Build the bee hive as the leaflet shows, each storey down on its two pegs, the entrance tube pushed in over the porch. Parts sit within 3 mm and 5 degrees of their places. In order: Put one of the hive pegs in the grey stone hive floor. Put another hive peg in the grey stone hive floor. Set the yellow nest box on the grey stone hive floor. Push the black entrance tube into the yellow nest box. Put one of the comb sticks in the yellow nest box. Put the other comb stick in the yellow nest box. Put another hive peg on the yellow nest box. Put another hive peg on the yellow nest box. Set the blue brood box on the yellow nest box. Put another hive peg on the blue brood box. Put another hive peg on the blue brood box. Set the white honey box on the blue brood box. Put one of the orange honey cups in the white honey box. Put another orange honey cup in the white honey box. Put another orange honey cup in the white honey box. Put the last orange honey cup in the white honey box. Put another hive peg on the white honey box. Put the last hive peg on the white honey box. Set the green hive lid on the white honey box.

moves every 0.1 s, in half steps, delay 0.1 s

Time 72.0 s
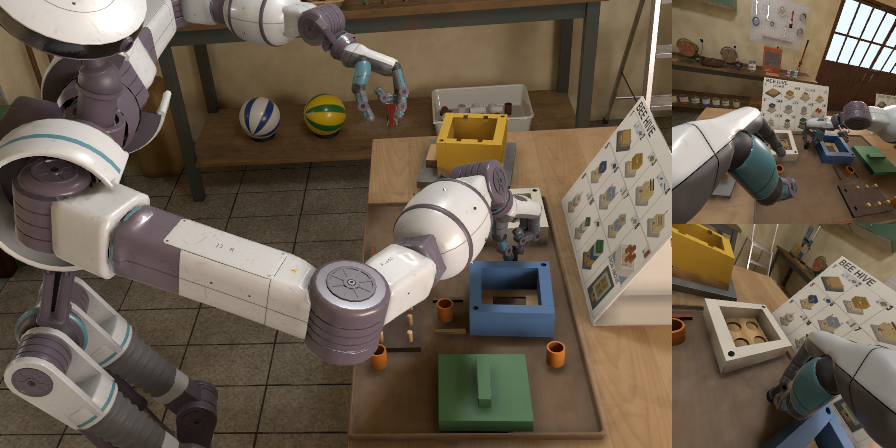C535 R569749573501600499583499555002t521542653i524575654m509554588e486683461 L507693633503575433400500496024t521473653i522411655m509446593e379653727

Rm500500496
R500498500
R500482500m500500496
R499462498
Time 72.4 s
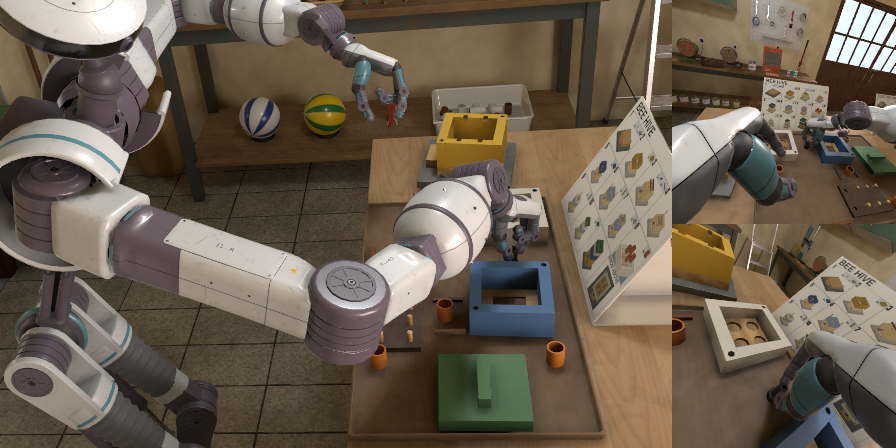C535 R569747573501600499583499555002t521542653i524575654m509554583e486682461 L507693633503575433400500496024t521473653i522411655m509446593e379653727

R490444493507502502500m500500496
R479434485514506505500e489478461
R467430475522510506500e479482441
R458430469529514509500m500502498
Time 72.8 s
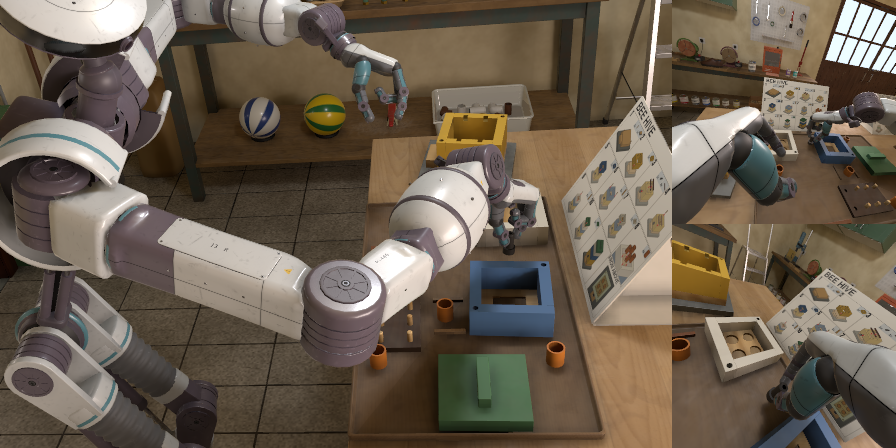C535 R564733571499600509586496551002t521543653i524575654m509554580e484678453 L507693633503574433400500496024t521473653i522411655m509446593e379653727

R455446466531514512500
R462452471532514514500 L502498496
R467460475532514514500 L506500481498500501500
R468464476531514512500 L512502462
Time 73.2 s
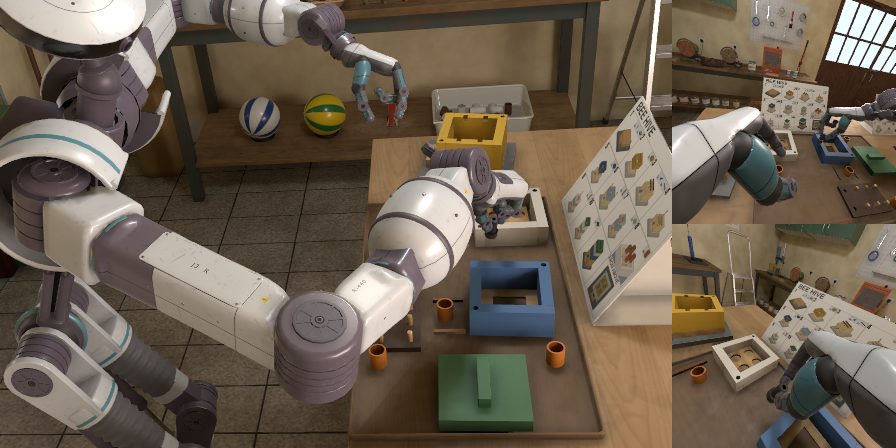C535 R555722566493594533591492540003t521543653i524575654m509556578e476681438 L507693631503574433400500496024t521473653i522411655m509446593e380652727

R471468477531514512500e459514448 L520504436494500499500e552480494
R471468477533516511500e458512449 L526504414492500499500e570474491
R469468475533516511500 L529506404487500499500e581476485
R469470475531514512500 L530512399483500500500e587484481
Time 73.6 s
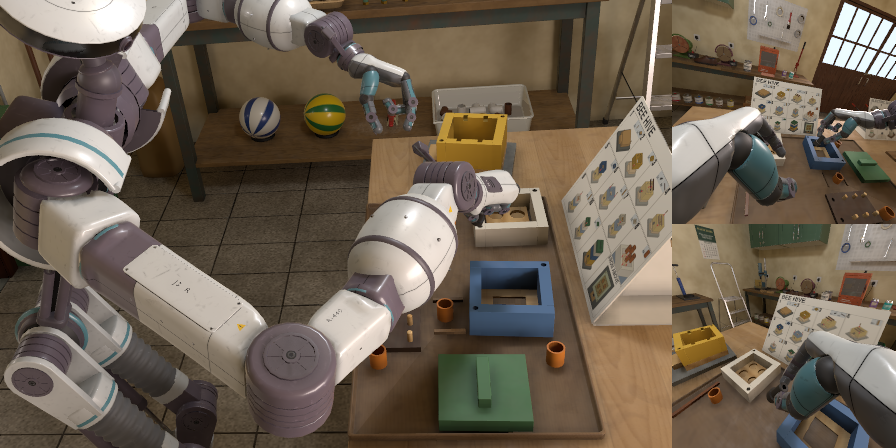C535 R548714562492583555596492527003t521543653i524575654m509556578e466684427 L512694614502570428400500496024t521473653i522411655m509446593e395648724

R468468476531514512500 L530510399479498498500e588486478
R464468474533514511500 L528512400479498498500
R456466470533514511500 L528510400479500498500
R454452467532514509500 L530504399482500499500
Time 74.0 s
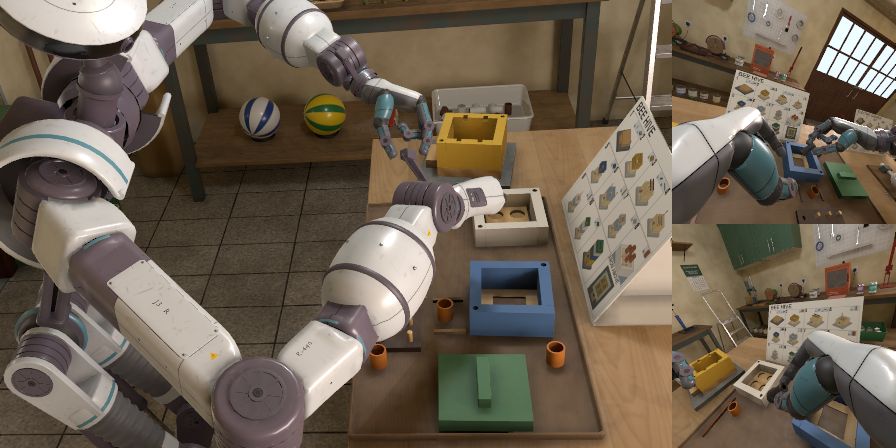C535 R540705557493567574599494515003t521543653i524575654m509556578e455687416 L519696591503558419400500496024t521473653i522411655m509446593e415647719

R444462464528514512500 L527508405486498501500
R440468465524512509500 L526506417489498498500
R449480471516506505500 L521504440493498498500e553536471
R464492482510502503500 L512502462494498499500
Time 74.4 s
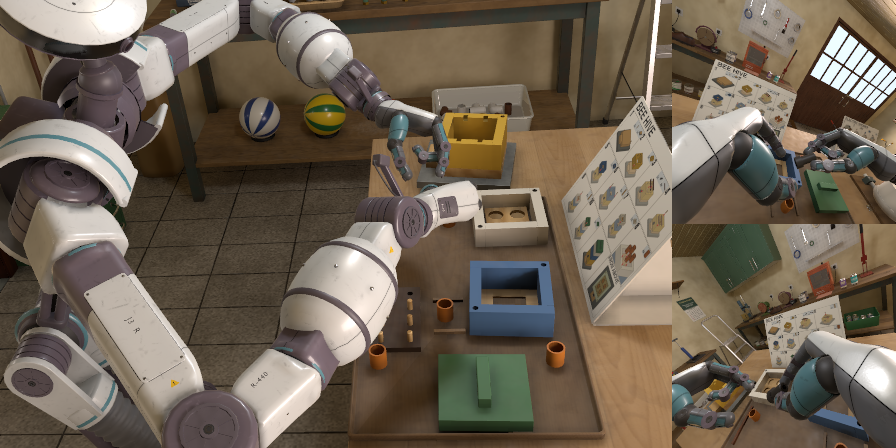C535 R528698550496553585600498505003t521543653i524575654m509556578e442688406 L524697572503552414400500496024t521473653i522411655m509446593e431655712

R482498493 L505500484
R496504501503500500500 L503504498
R501502502
hold
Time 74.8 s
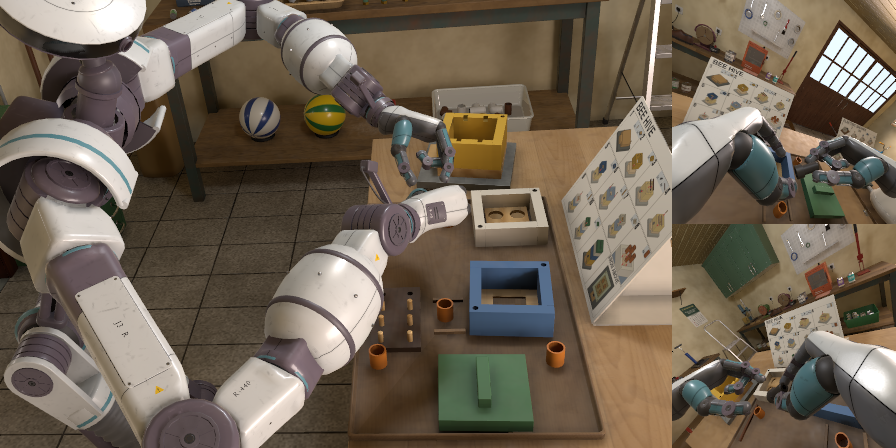C535 R526698549497550586600499505003t521543653i524575654m509556578e439689405 L525697570503550414400500496024t521473653i522411655m509446593e432657710

hold
hold
hold
hold
L503504483
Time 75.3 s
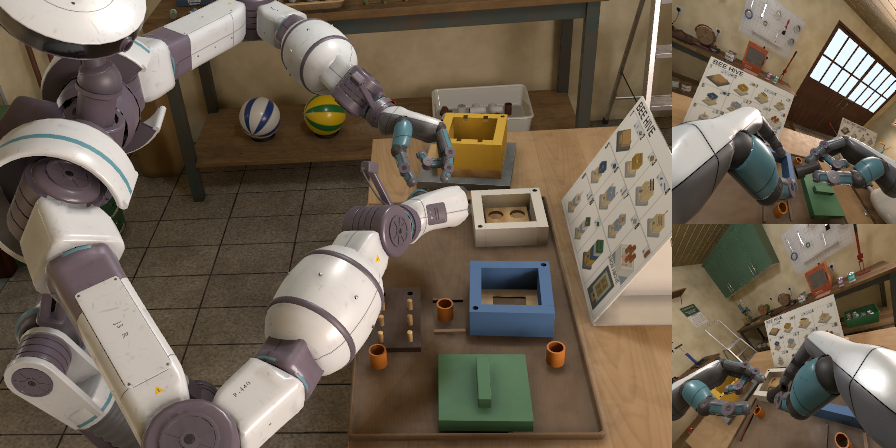C535 R526698549496550586600499505003t521543653i524575654m509556578e439689405 L525697570504550414400500496024t521473653i522411655m509446593e432657710

L504510468
L504514462
L505516466
L504512475
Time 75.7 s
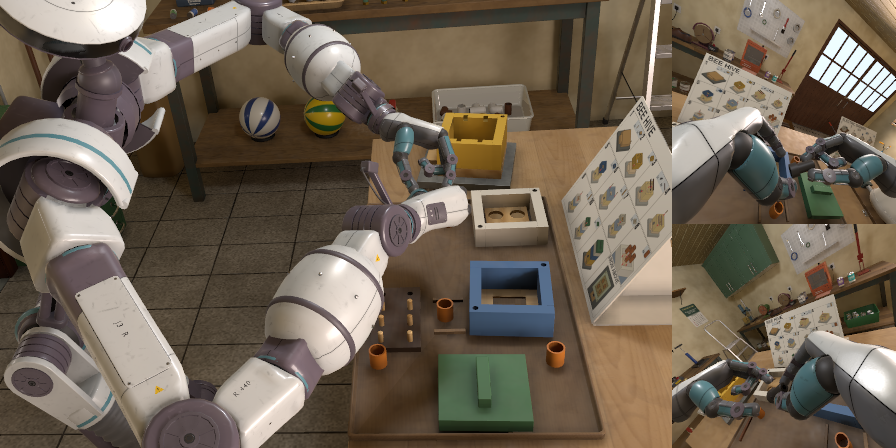C535 R526698549496550586600499505003t521543653i524575654m509556578e440689405 L525699563503551414400500496024t521473653i522411655m509446593e438662707

L501510484
L500504493
hold
hold
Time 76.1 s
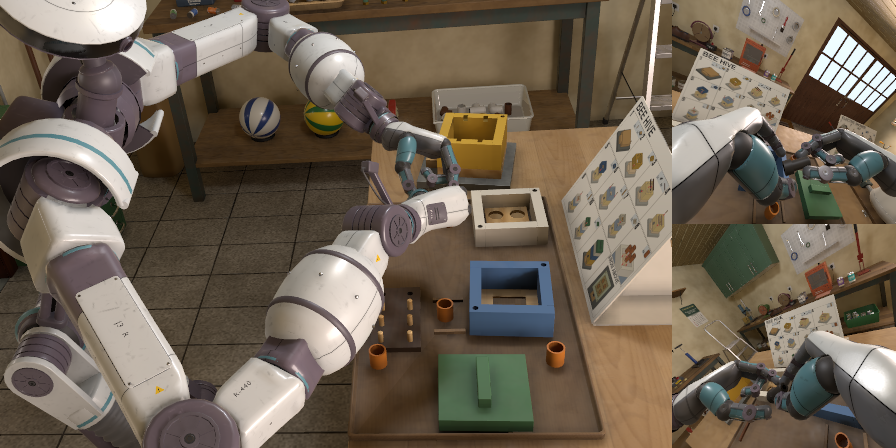C535 R526698549496550586600499505003t521543653i524575654m509556578e440688405 L526701561503550414400500496024t521473653i522411655m509446593e440664705

Lt500497500i500503500
Lt500494500i501506500
hold
Lt500495500i501506500
Lt500496500i501506500
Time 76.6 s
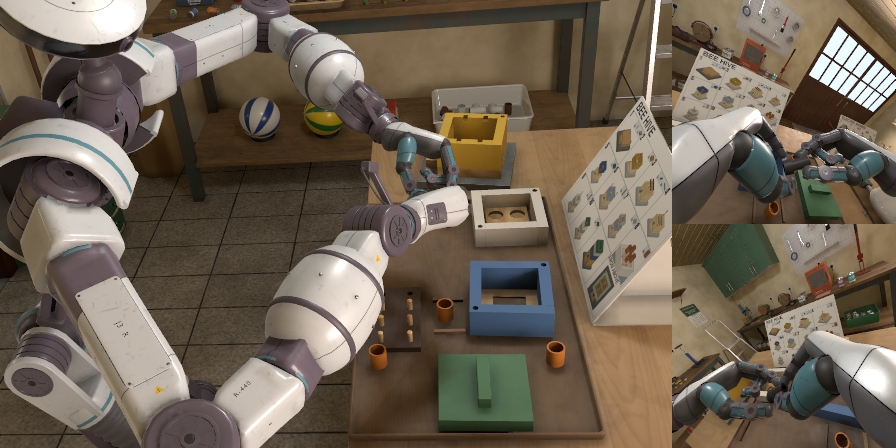C535 R526698549496550586600499505003t521543653i524575654m509556578e440689405 L526701560503550414400500496017t522468653i523416655m509446593e440664705

Li500506500
Lt500496500i500506500
Lt500496500i500506500
Lt500499500i500502500
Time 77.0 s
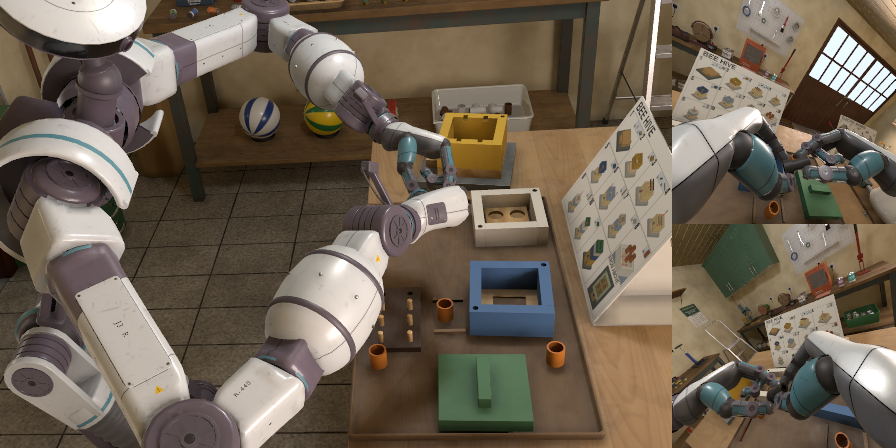C535 R526698549496550586600499505003t521543653i524575654m509556578e440689405 L526701560503550414400500496010t522465653i523422655m509446593e440664705

Lt500496499i501506498m500500498
Lt501491497i502509496m500501496
Lt501488497i502511496
Lm500500496
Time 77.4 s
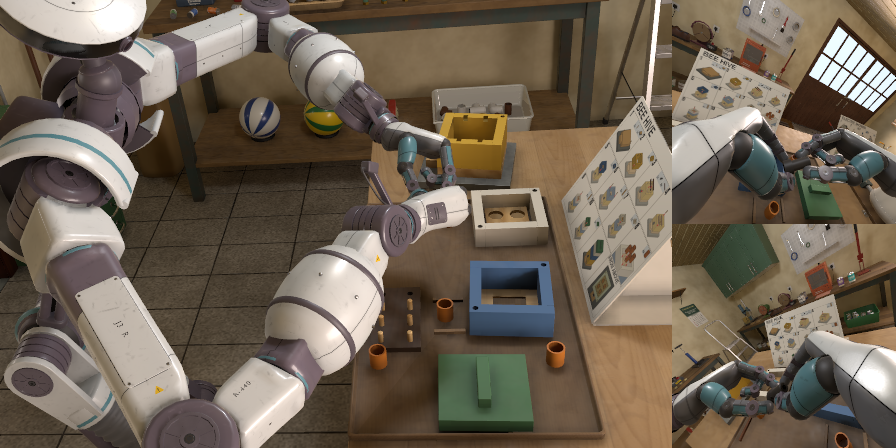C535 R526698549496550586600499505003t521542653i524575654m509556578e440689405 L526701561503550414400500496009t522464653i524424654m509446591e440664705

Lt501488497i502511497m500500496
Lm500500496
Lm500500496
hold
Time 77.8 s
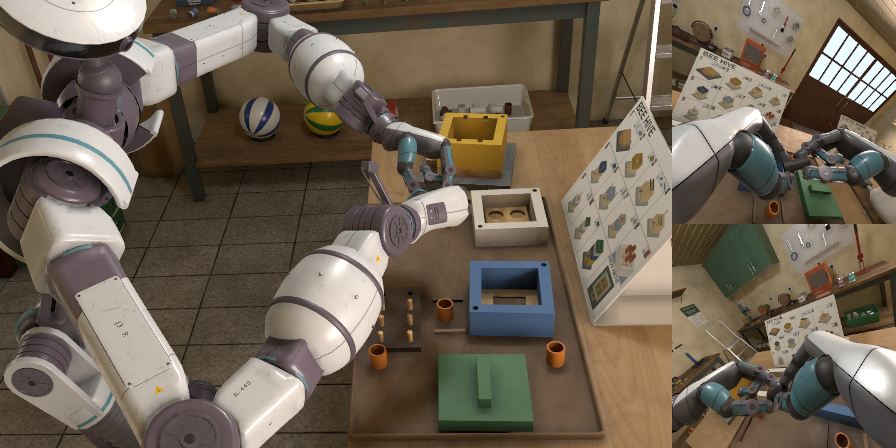C535 R526698549496550586600499505003t521542653i524575654m509556578e440689405 L526701560503550414400500496008t522464653i524424655m509446586e440664705

Rt501506498i501493498 Li501512497m500500496
Rt500502500i500498500
Rt500499500i500501500 Lm500500496
hold
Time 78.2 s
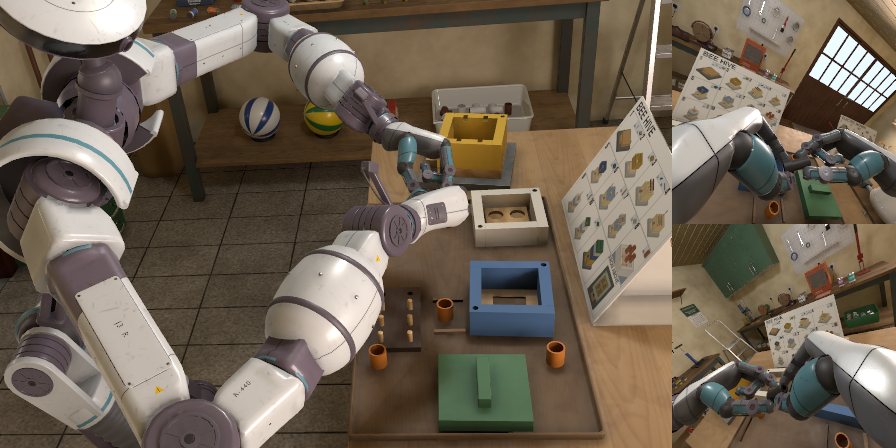C535 R526698549496550586600499505005t521541653i524576655m509556578e439689405 L526701561503550414400500496008t522464653i524424655m509446581e440664705

Ri500501500
Rt501500500i500501500 Lm500498499
Rt500497500i499503500
Rt501491500i499507500m500498503
Rt500489500i499509500m500500505
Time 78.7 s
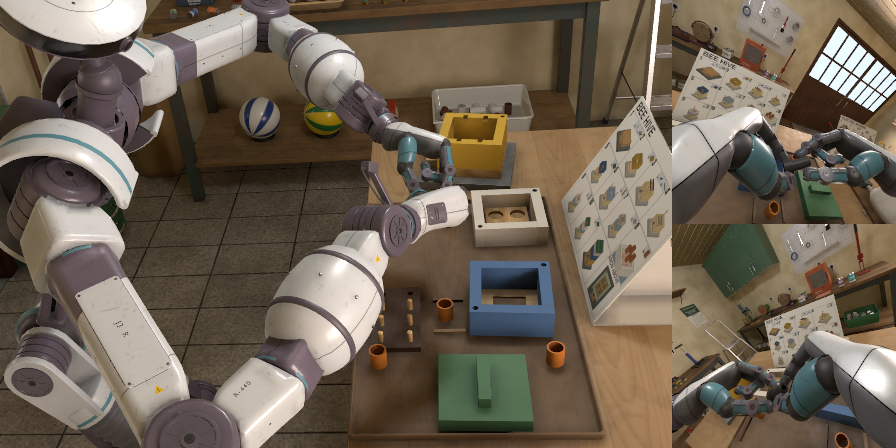C535 R526698549496550586600499505008t521539653i523578654m509556578e440689405 L526701561503550414400500496009t521464653i524424655m509444579e440664705

Rt500492500i499506500m500499506
Rm500500507
Ri500501500m500500507
R499498498m500500504
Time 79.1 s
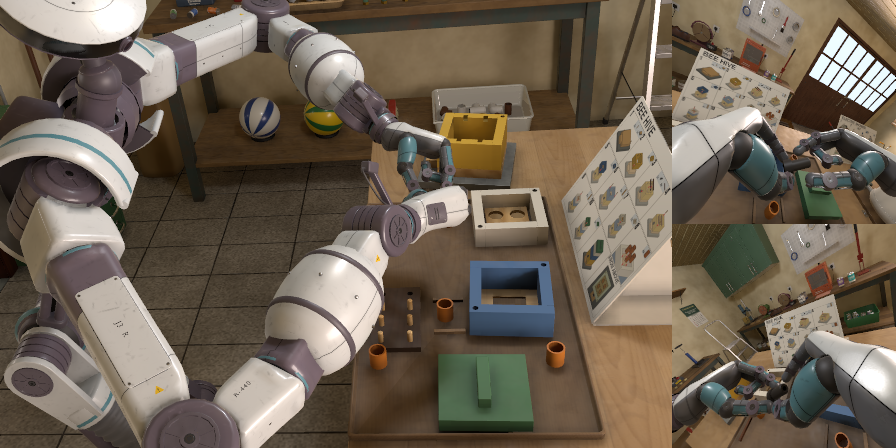C535 R526698549496550586600499505020t521530653i522586655m509555586e440689405 L526701560503550414400500496009t521464653i524424655m509444579e440664705

R501490484m500500503
R502482469m500500503
R501476457e477464475 L499500498
R499474451m500500502e472458471
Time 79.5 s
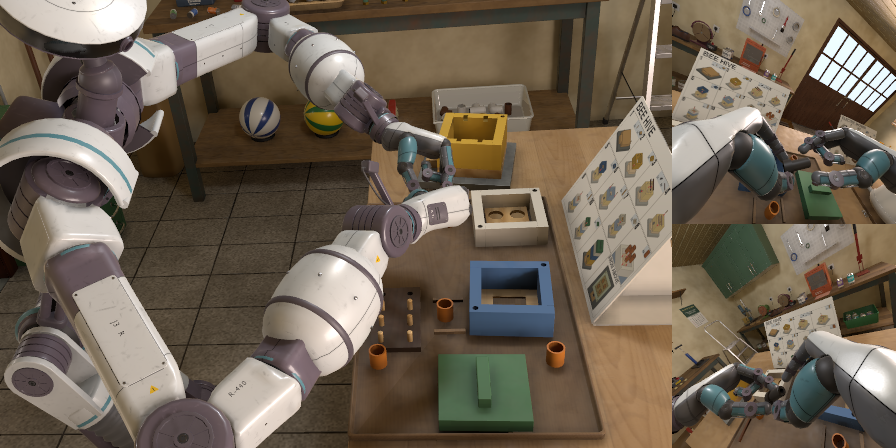C535 R527695544497550586600499505021t521529653i523586655m509555591e436684401 L526701561503550414400500496009t521464653i524424655m509444579e440664705

R499470444498500501500m500500502
R494470438494500502500 L501500504
R477474425490500500500 L501500522503498500500e489486508
R459478414486500501500 L498500544503494500500e471480521
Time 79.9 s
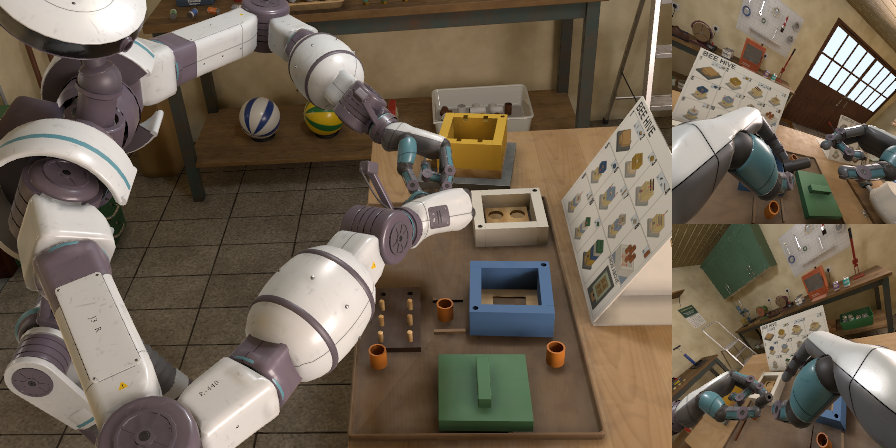C535 R526689531497553585600499504021t521529653i523586655m509555593e426674394 L526701561504551414400500496009t521464653i524424655m509444579e438663706

R448482409481502501500 L494498569502490503500
R443484413478502501500 L490502591505486504500
R443486413476502501500 L490506604506484505500
R445488414471500501500 L489510607508480507500e421484538
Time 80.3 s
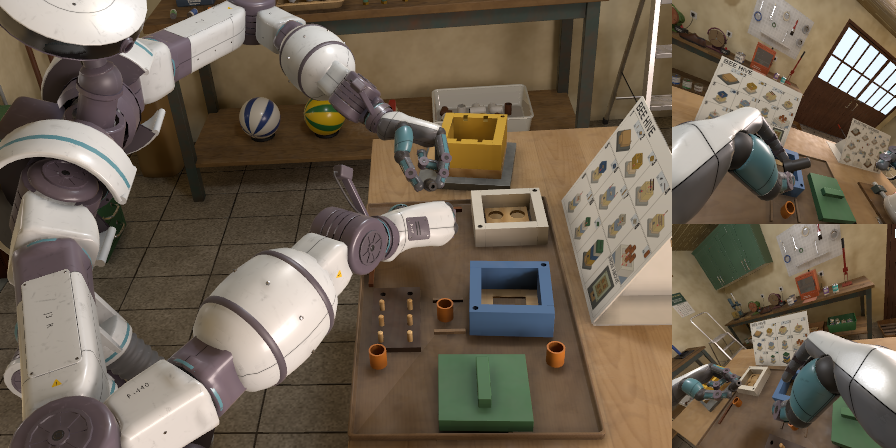C535 R514686511499564577600500502021t521529653i523586655m509555593e406662385 L525702578510553416401498487009t521464653i524424655m509444579e424660715

R445490414467500502500 L491512606509476506500e422484535
R445492414464502502500 L490516604510474507500e424488531
R444494417462504503500 L488520603512470509500e432496522
R445494419462504503500 L489518600513466511500t503489498e440496519
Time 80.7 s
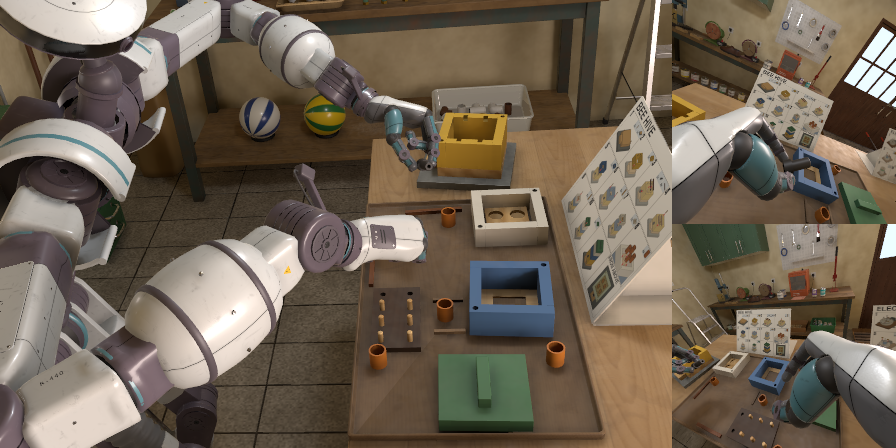C535 R502684491500581559600501499021t521529653i523586655m509555593e388651382 L523705602522559423405494468009t521464653i524424655m509444579e408658721

R448498419462502503500 L490520594513466511500e449496515
R448500419462502503500 L491522589513466511500e460498510
R447502417462504503500 L493520585514464509500e469496508
R444506417464504502500 L491522583514464509500
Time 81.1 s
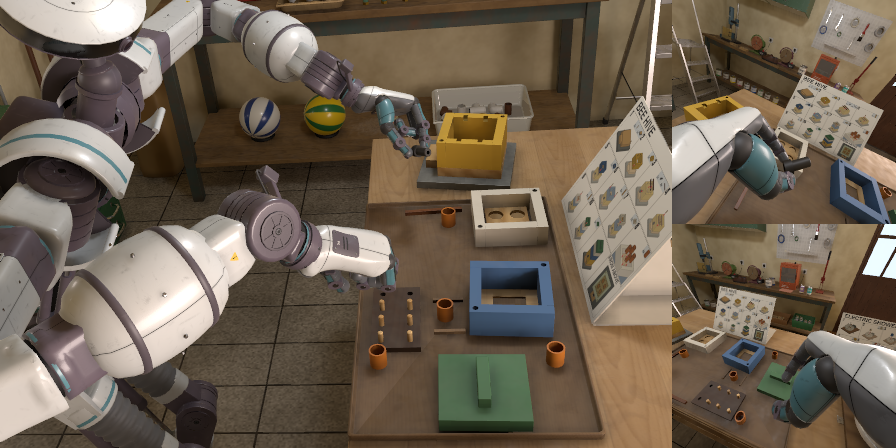C535 R490684473501593536600501496021t521529653i523586655m509555593e371642382 L521709623536567436417491445009t522464653i524425655m509444579e398657724

R445508414467504502500e417468511 L493524582514464509500
R443510415470502502500e413468517 L493526582514464512500
R446516416474502502500e407464521 L494528586514464512500
R449518416478502501500e406462527 L495530588514464509500
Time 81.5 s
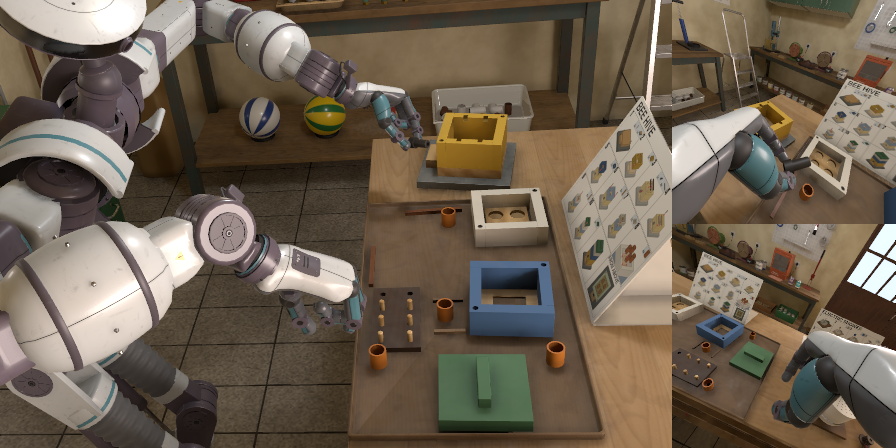C535 R478686453501599513600500493021t521529653i523586655m509555593e351634386 L520715642545576453436492424009t522464653i524425655m509444579e394657725

R451522419484502502500e414466531 L495536591514466509500
R458522429487502502500e424472528 L497542594514468509500
R468516446491502502500 L499546597512472509500
R481508467493500500500 L501550596510474507500
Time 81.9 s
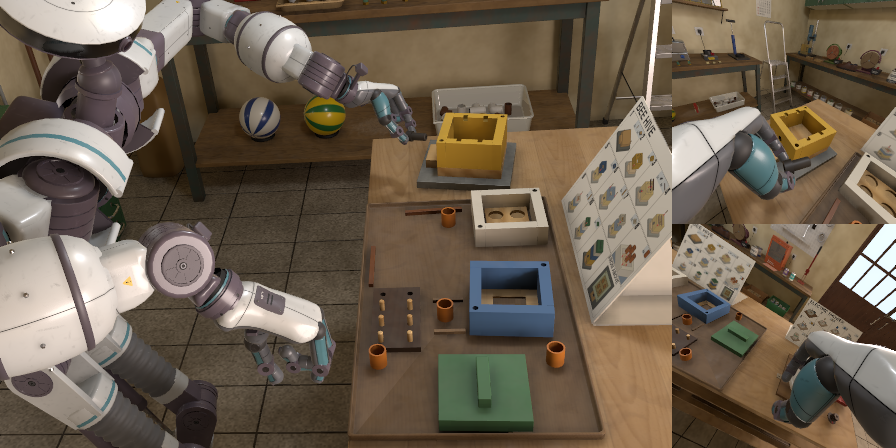C535 R467691436500600502600500492021t521529653i523586655m509555593e335628392 L519723663549582472456496410009t522464653i524425655m509444579e391658725

R491504484 L504554594509478506500
L508556586506482505500
L517552564506486505500
L525544541505488504500e535504494
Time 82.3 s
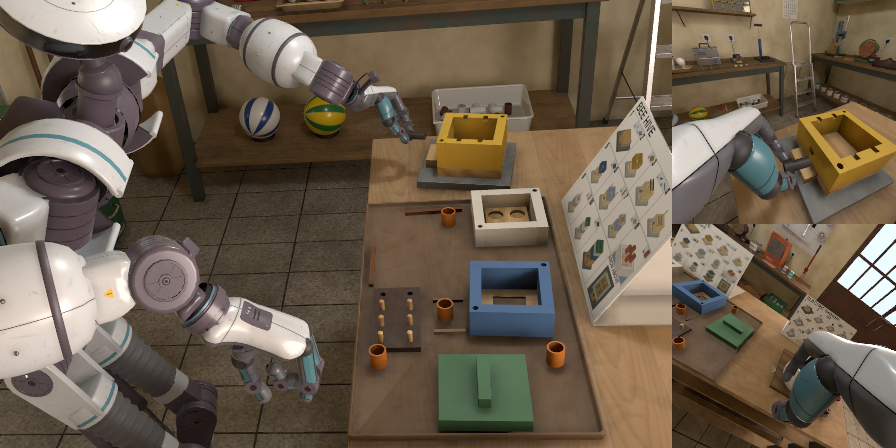C535 R466692433500600499600500492021t521529653i523586655m509555593e333627393 L520735684549586483470498405009t522464653i524425655m509444579e392660725

R502500499 L532526516
L532508499
L516502495503498500500
hold
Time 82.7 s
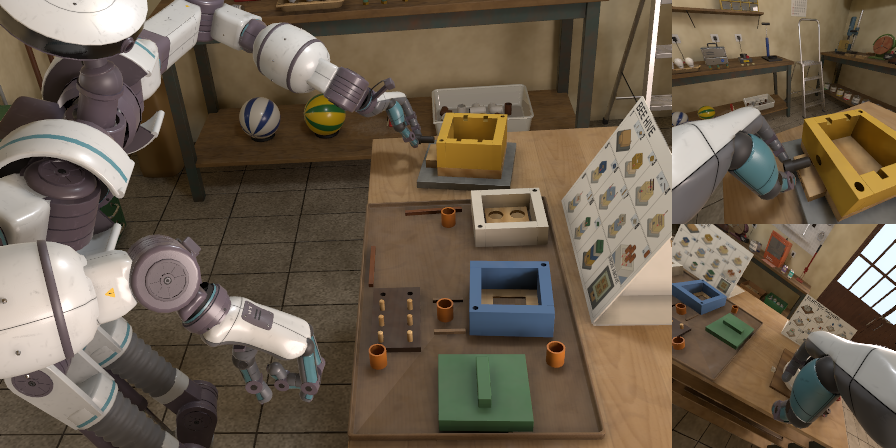C535 R466692433500600499600500492021t521529653i523586655m509555593e333627393 L526740687548587487474500403009t522464653i524425655m509444579e398660724

L500500500
hold
hold
hold
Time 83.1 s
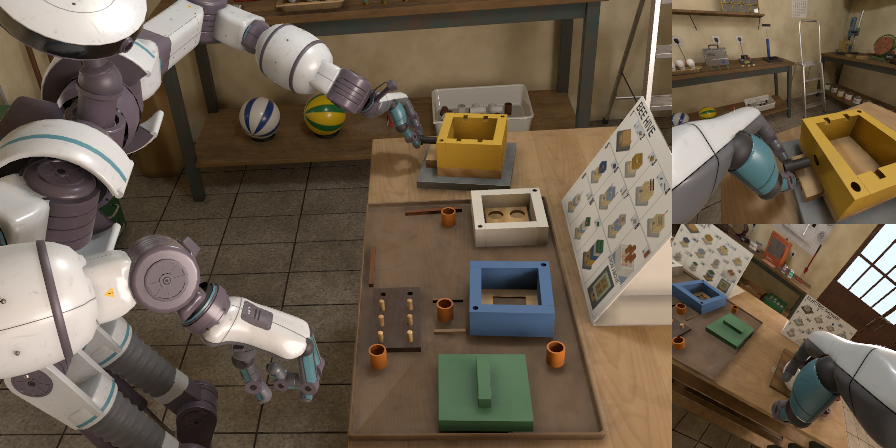C535 R466692433500600499600500492021t521529653i523586655m509555593e333627393 L526740687548587488475501403009t522464653i524425655m509444579e399660724

L503500500
L506500498
L510500497498502501500
L512500496
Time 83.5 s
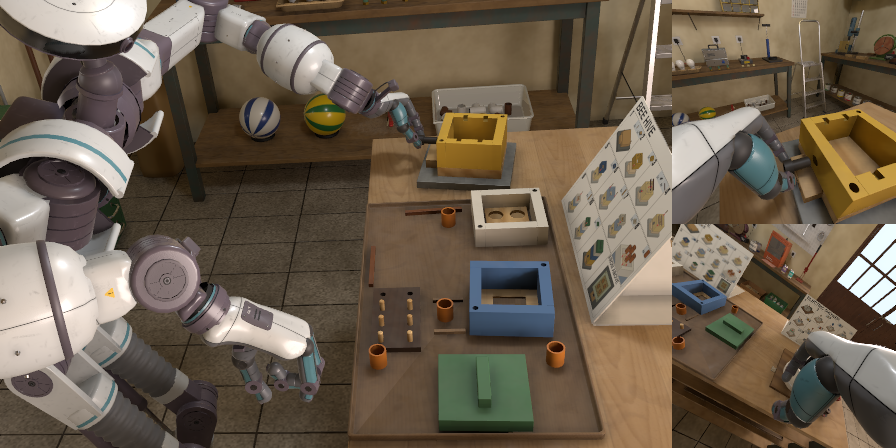C535 R466692433500600499600500492021t521529653i523586655m509555593e333627393 L528740686548587487474500403009t522464653i524425655m509444579e400661723

L512500496501502502500
L510500497
L510500497
L510500497
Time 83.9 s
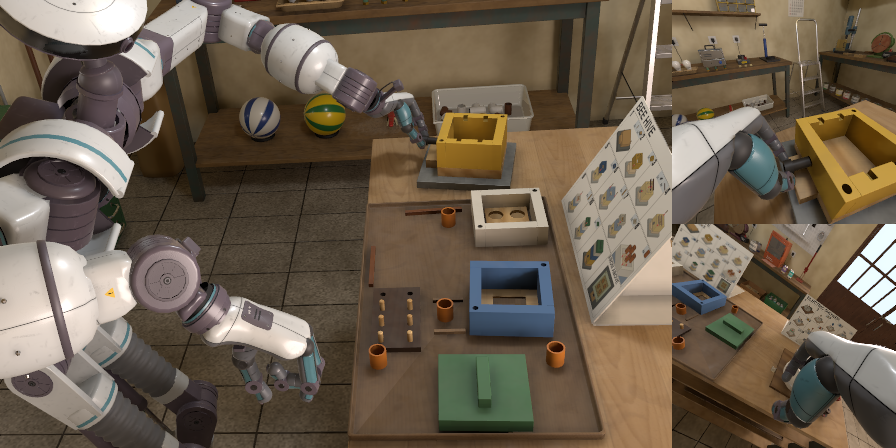C535 R466692433500600499600500492021t521529653i523586655m509555593e333627393 L530740686547587487473500404009t522464653i524425655m509444579e402661723

L510500497t501488497i502511497
L510500497
L510500497
L512500496
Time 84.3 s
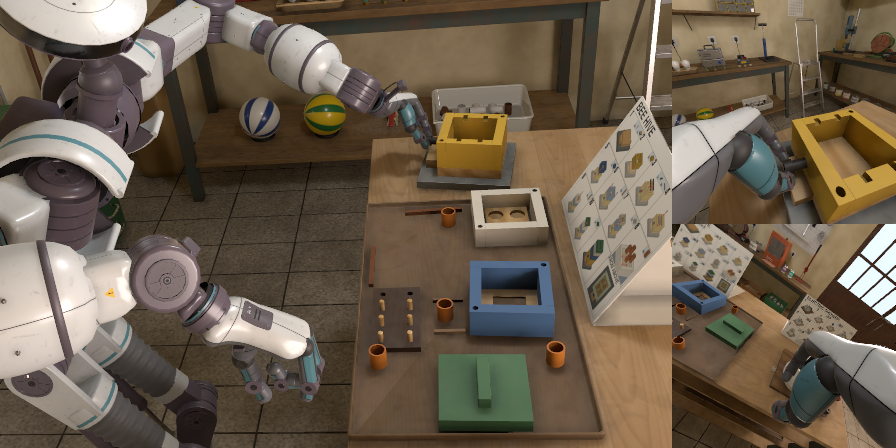C535 R466692433500600499600500492021t521529653i523586655m509555593e333627393 L532740685547587487473500404009t522464653i524425655m509444579e404661722

L512500496
L510500497
L509500498
L510500497
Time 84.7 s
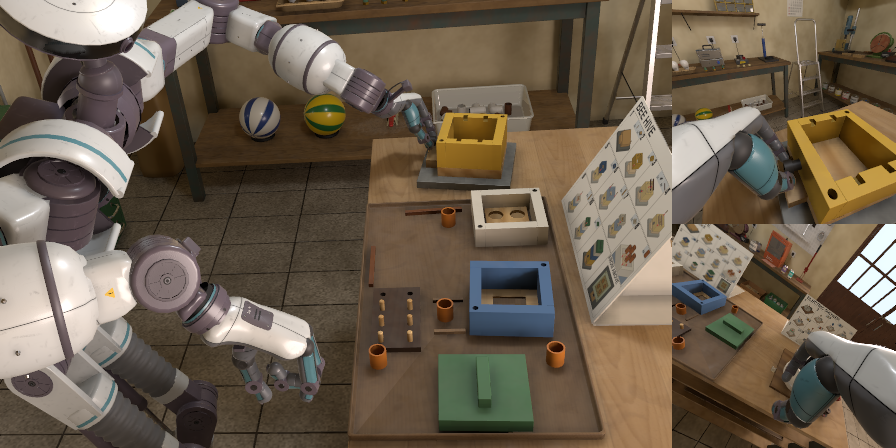C535 R466692433500600499600500492021t521529653i523586655m509555593e333627393 L535740684547587487473500404009t522464653i524424655m509444579e407662722

L510500497
L510500497
L510500497
L510500497
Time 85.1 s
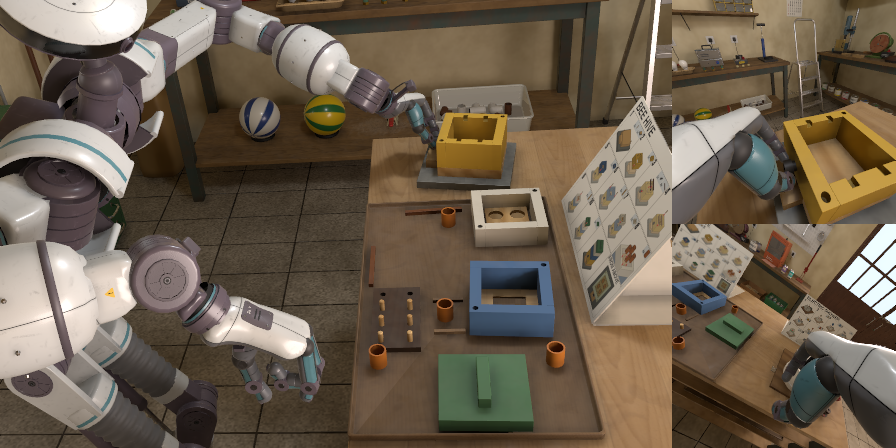C535 R466692433500600499600500492021t521529653i523586655m509555593e333627393 L537740684547587487473500404009t522464653i524424655m509444579e409662721

L506500498
L503500500
hold
hold
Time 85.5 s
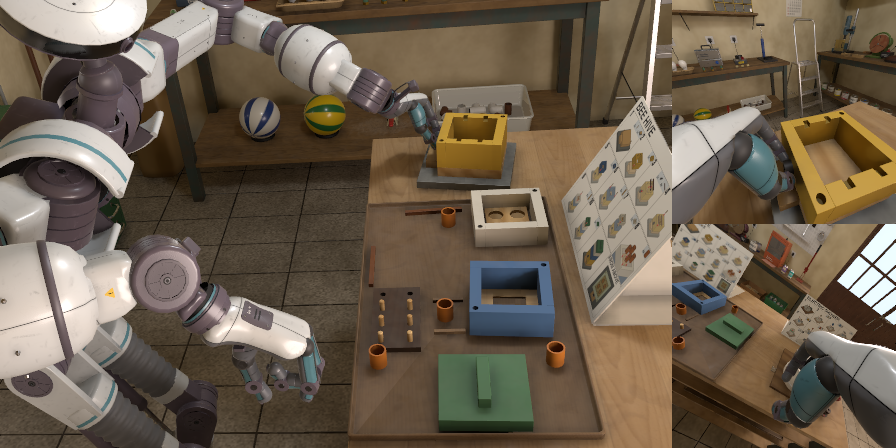C535 R466692433500600499600500492021t521529653i523586655m509555593e333627393 L538740684547587487474500404009t522464653i524425655m509444579e410662721

hold
Lt501494499i500505499
Lt501500500i500501500
Lt500501500i500499500
hold
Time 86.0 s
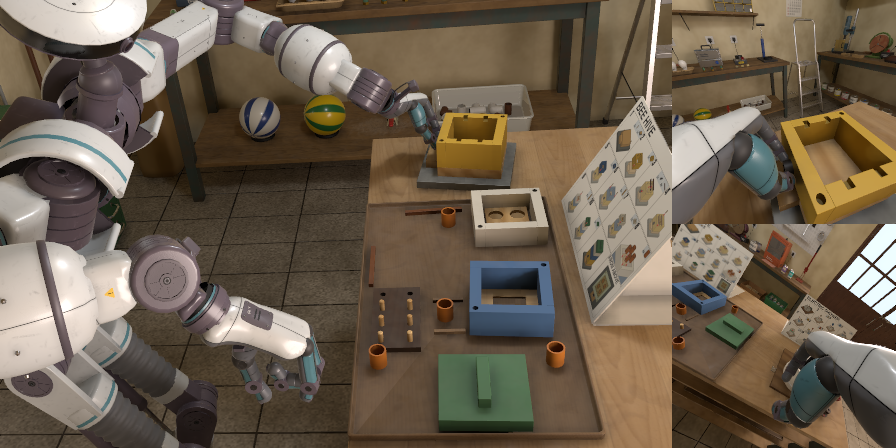C535 R466692433500600499600500492021t521529653i523586655m509555593e333627393 L538740684547587487473500404011t522465654i524424655m509444579e410662721

Lt500501500i500499500
Li500499500
Lt500505500i500495500m500500501
Lt500508499i499489499m500499504
Lt500505500i498488499m500502508
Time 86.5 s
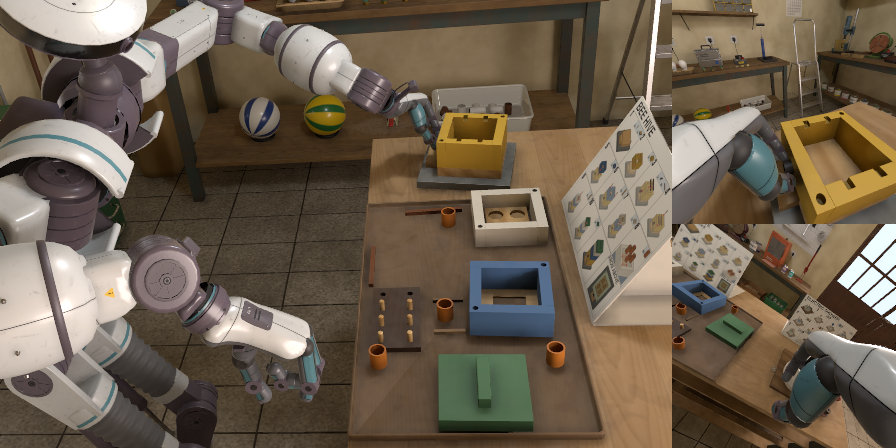C535 R466692433500600499600500492021t521529653i523586655m509555593e333627393 L538740684547587487473500404016t521468654i524420655m509444579e410662721

Lt500501500i498492499m500500507
Lt500498500i499499500m500500507
Li500503501m500501506
hold
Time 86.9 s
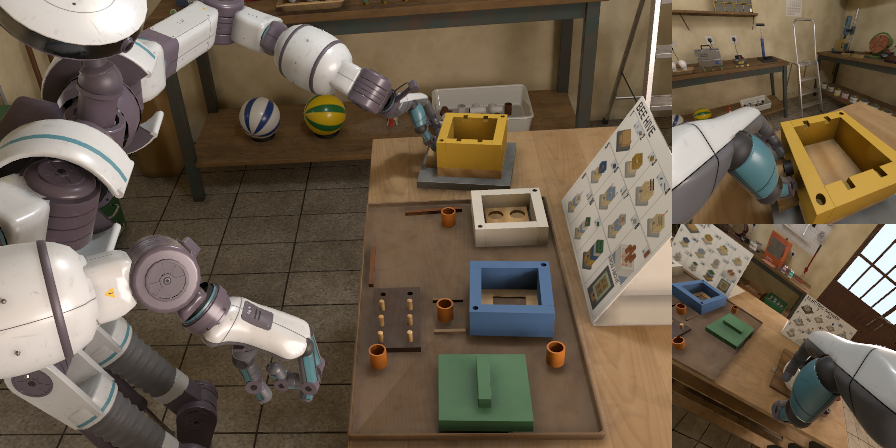C535 R466692433500600499600500492021t521529653i523586655m509555593e333627393 L538740684547587487473500404023t521471653i522411654m509444588e410662721

Li500502500m500501503
hold
hold
L493486500
L485472503
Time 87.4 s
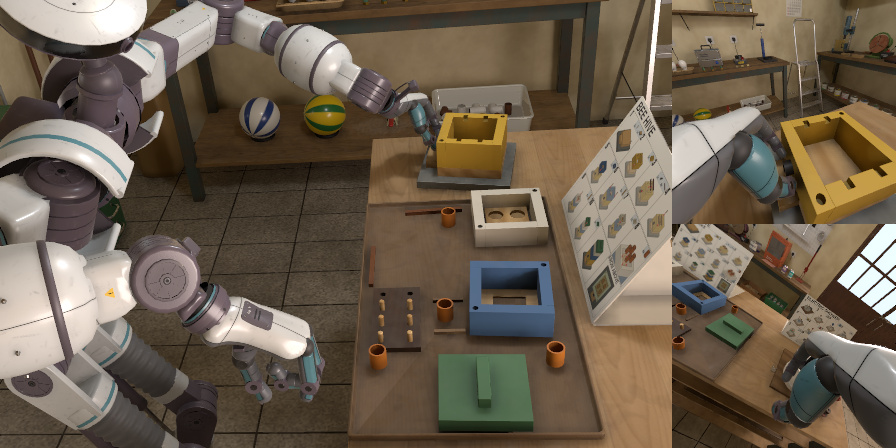C535 R466692433500600499600500492021t521529653i523586655m509555593e333627393 L538740684547587487473500404020t521471653i522414655m509446592e409662721

L482456506
L485448503e476482508
L491454502e488480504
L497470500
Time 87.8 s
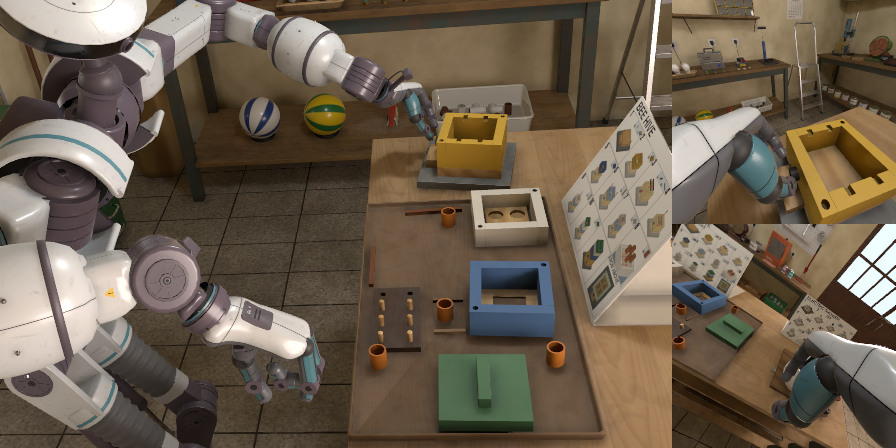C535 R466691433500600499600500492021t521529653i523586655m509555593e333627393 L535730685548587487474501404020t521471653i522414655m509446592e404658722

L500488500
hold
hold
hold
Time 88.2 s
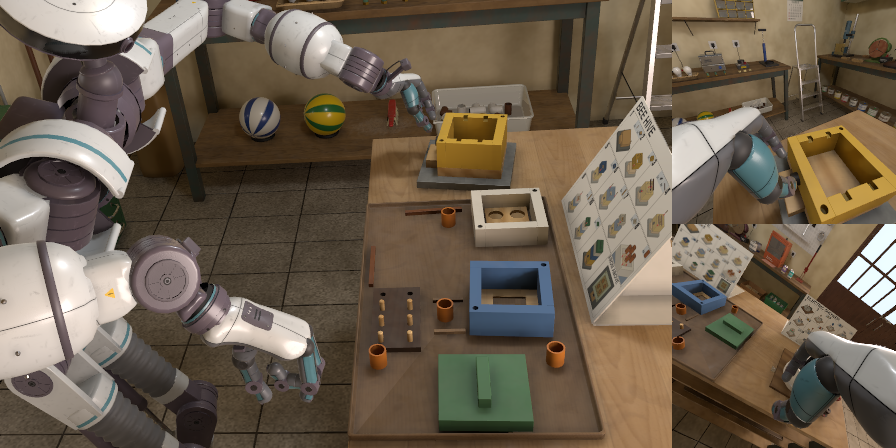C535 R466692433500600499600500492021t521529653i523586655m509555593e333627393 L534728685547587487473500404020t521471653i522414655m509446592e404658723

Li500499500
Lt518494501i500486501m499500506
Lt549469491i499460496m498486539
Lt563445472i509427479m495433562
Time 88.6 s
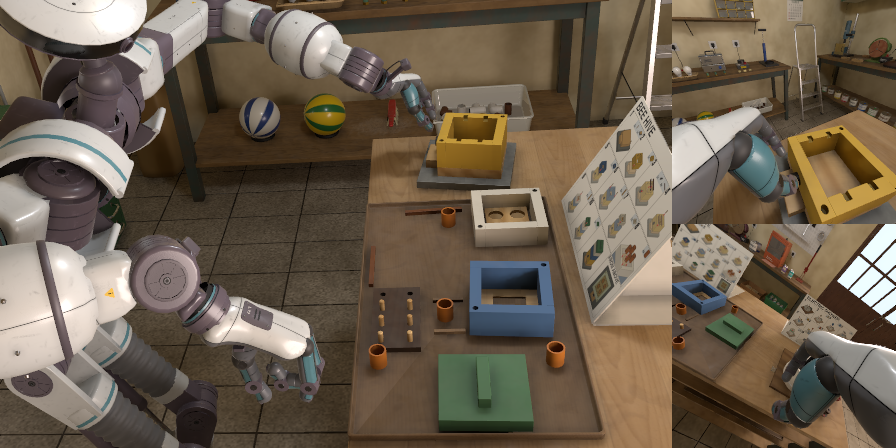C535 R466692433500600499600500492021t521529653i523586655m509555593e333627393 L534728685547587487473500404021t542463654i522398655m508446604e404658722

Lt546427452i511432471m497380536
Lt505426444i511451470m500380493
Lt491453462i509479482
Lt486478483i505494495m502485490
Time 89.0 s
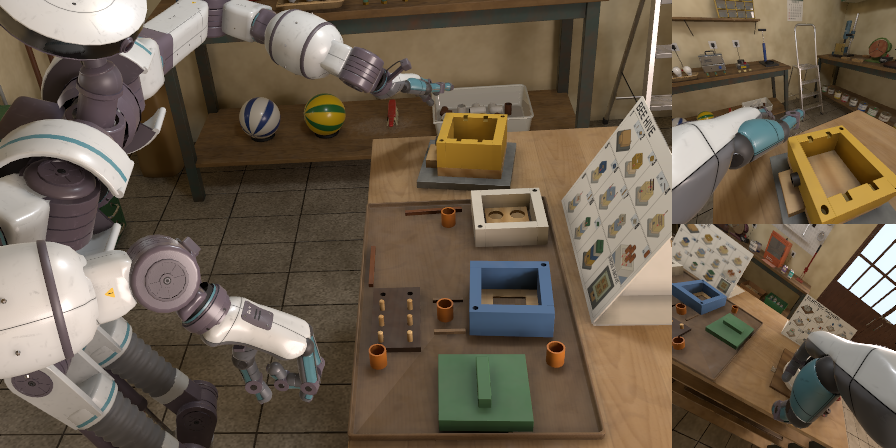C535 R466692433500600499600500492021t521529653i523586655m509555593e333627393 L534728685547587487474500404036t583378594i534326623m506317632e404658723

Lt492497500i504505505m500511509
Lt493508512i503513512m500561527
Lt487518520i503526520m500615498
Lt477525521i502530520m501615448
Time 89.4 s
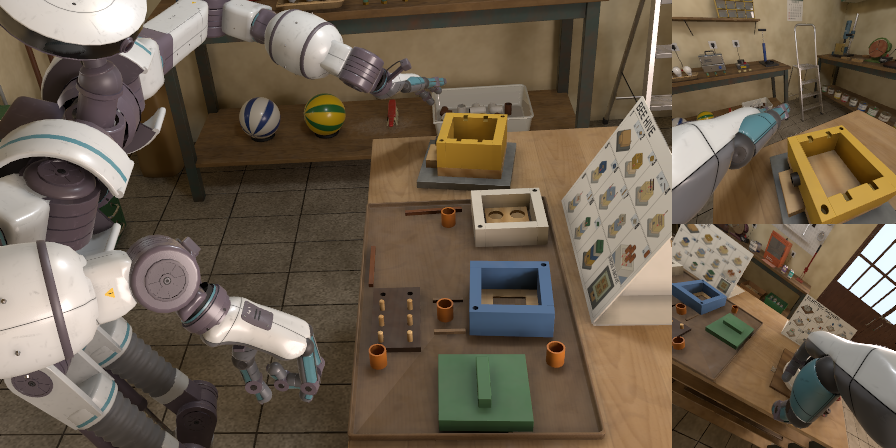C535 R466692433500600499600500492021t521529653i523586655m509555593e333627393 L534728685547587487473500404003t571382604i539339635m506379656e404658722

Lt473521514i501523514m502573429
Li500514507m501521451
Lt490505502m500502484
Lt498503501m500500492
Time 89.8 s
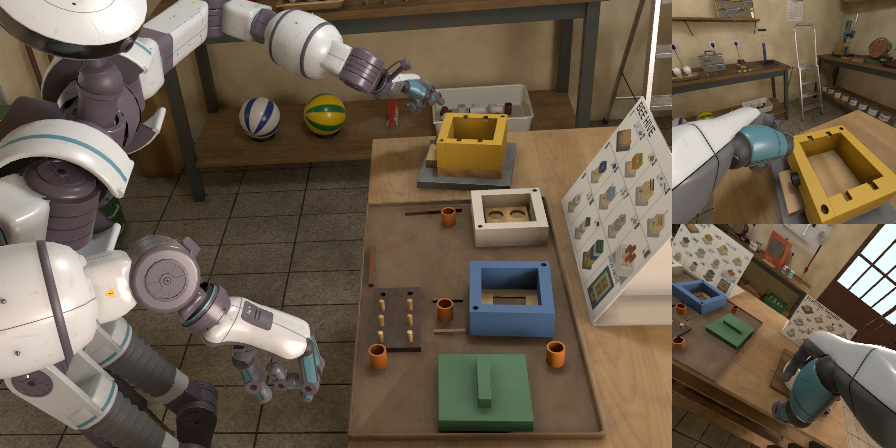C535 R466692433500600499600500492021t521529653i523586655m509555593e333627393 L534728685547587487473500404000t545402617i540363649m508451586e404658722

L499500496t500502500m500499494
L491494484500506500500m500499495
L482490469503512500500t500501500
L468484449506520498500
